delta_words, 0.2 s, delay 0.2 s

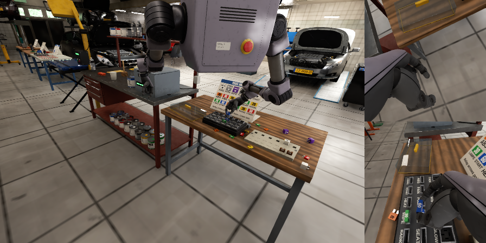R 373 510 1179, -43 80 -42, -46 21 86, 13, tips 15 28 124, 22 66 125, 5 46 63, -12 43 55, -28 40 51. L -253 414 1212, -22 82 -53, -50 -56 -66, 24, tips 15 -20 124, 23 -73 125, 5 -44 74, -11 -40 66, -27 -38 59. Base. Camera 631, 2 46 89, 100 -4 0

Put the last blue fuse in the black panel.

R right 0 tipaway 0 close 13t502511497i499489497m500500500r500500500l500500500 L right 0 tipaway 0 open 1t500500500i500500500m500500501r500500500l500500499 B500501594
